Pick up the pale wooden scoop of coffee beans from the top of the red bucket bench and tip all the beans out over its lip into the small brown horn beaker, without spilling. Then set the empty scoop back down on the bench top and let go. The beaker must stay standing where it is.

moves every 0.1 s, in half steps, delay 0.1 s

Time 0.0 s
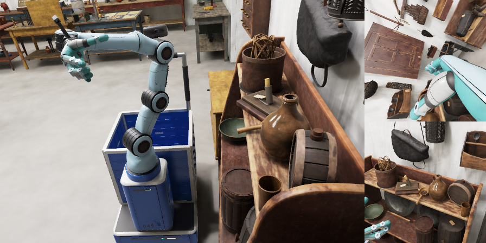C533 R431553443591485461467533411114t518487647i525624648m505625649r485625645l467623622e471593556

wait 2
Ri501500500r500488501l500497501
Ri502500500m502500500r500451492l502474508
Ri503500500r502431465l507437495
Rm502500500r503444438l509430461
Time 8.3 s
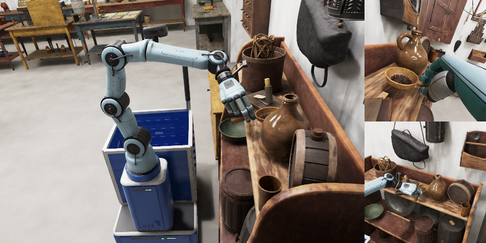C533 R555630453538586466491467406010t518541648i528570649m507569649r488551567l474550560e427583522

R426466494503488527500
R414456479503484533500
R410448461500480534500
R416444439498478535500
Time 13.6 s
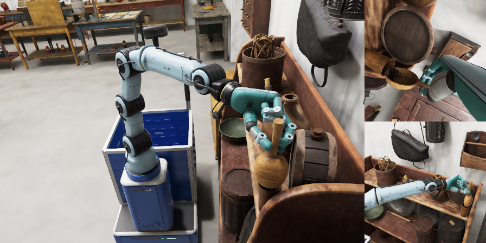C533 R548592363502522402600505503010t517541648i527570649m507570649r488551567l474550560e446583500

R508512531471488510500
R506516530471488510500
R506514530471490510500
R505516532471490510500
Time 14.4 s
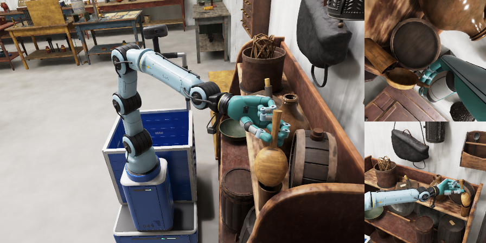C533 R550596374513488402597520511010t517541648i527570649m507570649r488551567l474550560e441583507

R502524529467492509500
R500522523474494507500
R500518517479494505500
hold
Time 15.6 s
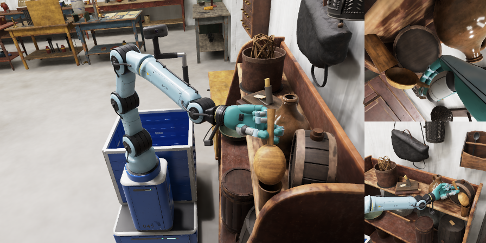C533 R550599380519466408596525511010t517541648i527570649m506569649r488551567l474550560e439583510

R449470545529512449500
R443476556536514443500
R443486568537514439500
R445494576540514438500
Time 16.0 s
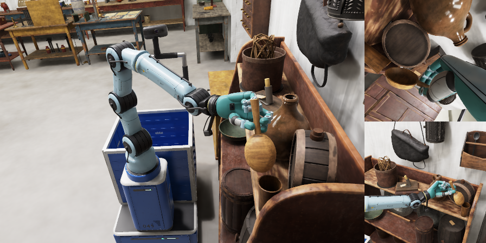C533 R542594387506478403600498507010t517541648i527570649m506569649r488551567l474550560e433583517

R449502579540514438500
R454508583542516439500
R460514585543516441500
R466520588545514442500
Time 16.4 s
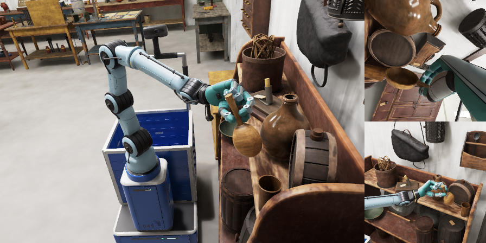C533 R533594399495501400593463495010t517541648i527569649m506569649r488551567l474550560e423582526

R473524590545514442500
R480528590545514442500
R488536591547514443500
R495538590547516443500
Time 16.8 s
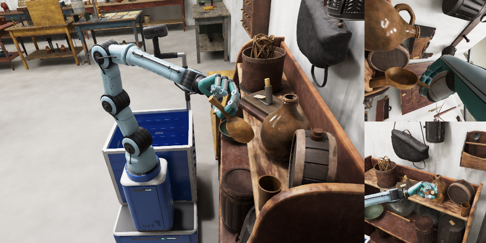C533 R527599414493529405575438475010t517541648i527569649m506569649r488551567l474550560e413583530

R504542589547516443500
R511544587549516443500
R520546586549516443500
R527548582549514443500
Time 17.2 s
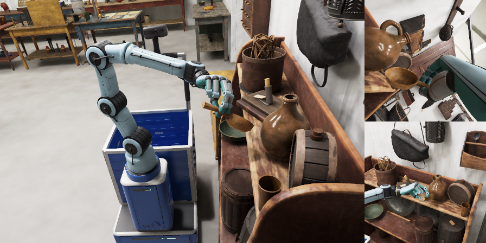C533 R527607429499555416549427452010t517541648i527569649m506569649r488551567l474550560e408583530

R539552580550516446500
R549556576550516446500
R562560570552516447500
R573564561550516446500
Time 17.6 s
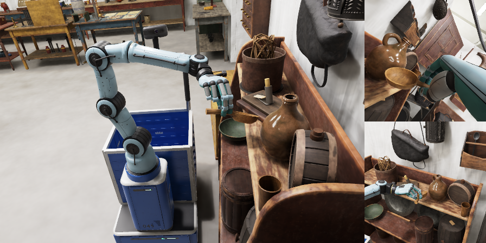C533 R533617444514574435521433429010t517541648i527569649m506569649r488551567l474550560e409583527

R589570548549516448500
R603574532548516451500
R605574511537512464500
R596568493
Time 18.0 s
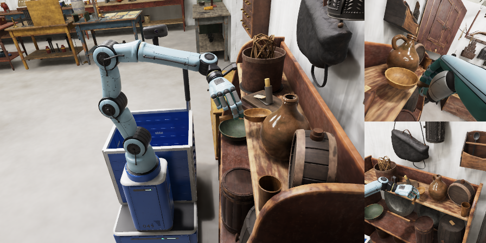C533 R547629453533583455496454411010t517541648i527569649m506569649r488551567l474550560e419582524

R570558483510502491500
R546548485
R522534491
R510524495
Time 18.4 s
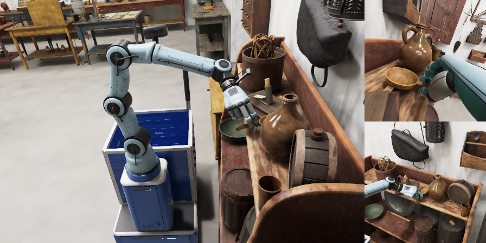C533 R561639452539584462490463407010t517541648i527569649m506569649r488551567l474550560e433582521

hold
hold
hold
Rt501517495i499491497m500491496
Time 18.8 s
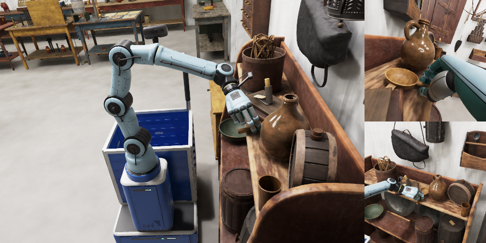C533 R562642452539584463490464407010t517541648i527569649m506569649r488551567l474550560e435583521

Rt500506499i500497499m500497499
Rt500499500i500501500m500501500
hold
Ri500501500m500501500
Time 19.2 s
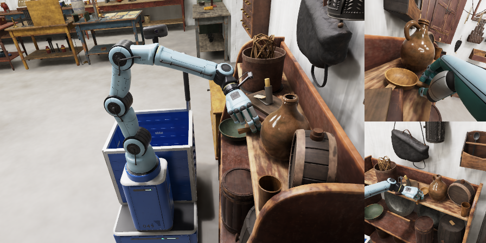C533 R562642452539584463490464407014t517539648i528571649m507571650r488551567l474550560e435583521

Rt500499500i500501500
Rt500497500i500503500m500503500
Rt500493500i500506500m500508500r500499502l500498502
Rt500491500i500506500r500496504l500499504
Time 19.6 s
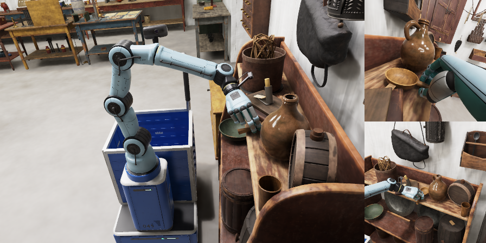C533 R562642452539584463490464407017t517538648i528573649m507573650r488551567l474550561e435583521

Rt500491500m501504500r500498507l501497504
Rt500492501r500499505l501499505
Rt500493501r500500503l500500504
Rt500491501i500502500m500502500r500500502l500500504
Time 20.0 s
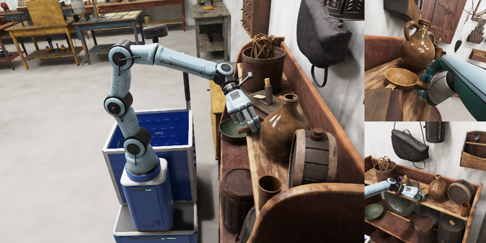C533 R562642452540584463490464407028t518533647i528578649m507579650r488548574l474547566e435583521

R494494504t499488501i500506500m500505500r500500502
R488484509499500497500t499483501i500509500m500508500r500500503
R476466514498500495500t498480500i500510500m500510500l501500502
R462450516499500491500t499480499i500510500m500511500r500500502
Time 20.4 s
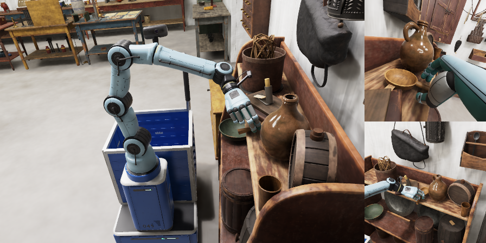C533 R561641452540584462490463408047t518521648i528586649m508586650r488548577l474547570e434582521

R443432515499500485500t500489499i500510500m500511500
R429426512499500480500t501500500i500508499
R419422506498500478500t500505501i500504500
R414424502499500480500t500505501
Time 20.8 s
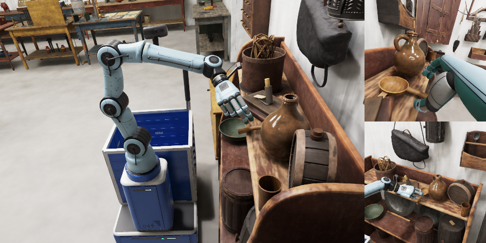C533 R552630455547579462486464408071t518509647i528598649m508598650r488548578l475547571e422582523

R418430498499500485500
R425440496500500489500
R440454495t500501500
R455466496
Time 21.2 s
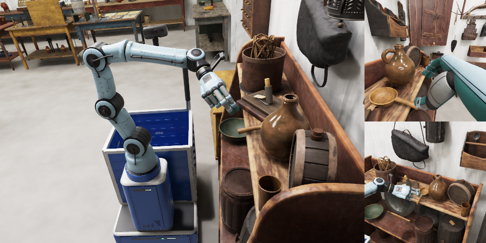C533 R539618454554575461483465408068t518512648i528598649m508598650r488548578l475547571e405584527

R474482497
R486492497
hold
hold
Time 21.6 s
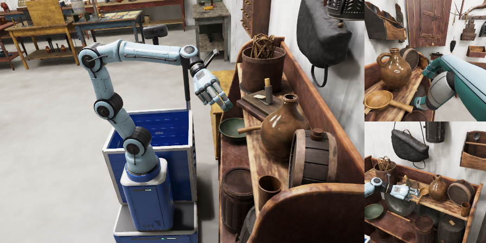C533 R535615453555574462483465408068t518513648i528598649m508598650r488548578l475547571e399585529

hold
hold
hold
hold
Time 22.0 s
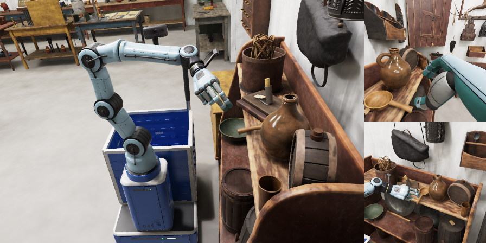C533 R535615453555574461483465408068t518513648i528598649m508598650r488548578l475547571e399585529

hold
hold
hold
hold
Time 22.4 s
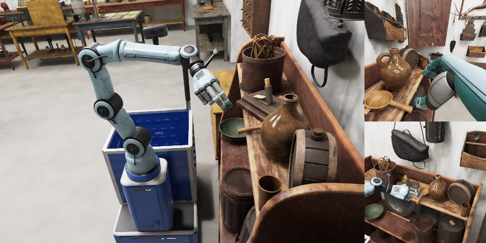C533 R535615453555574461483465408068t518513648i528598649m508598650r488548578l475547571e399585529

done
